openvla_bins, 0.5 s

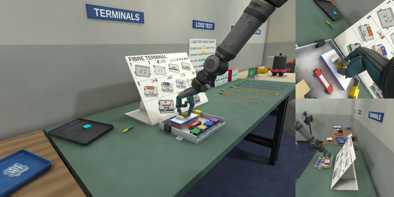R 148 58 673, 5 96 27, -82 -12 56, 10, tips 13 23 104, 13 55 105, 5 37 57. Base. Camera 292, -5 -96 -27

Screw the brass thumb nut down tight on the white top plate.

128 128 127 130 170 140 0 128 128 128 128 128 128 128 128 127 128 128 128
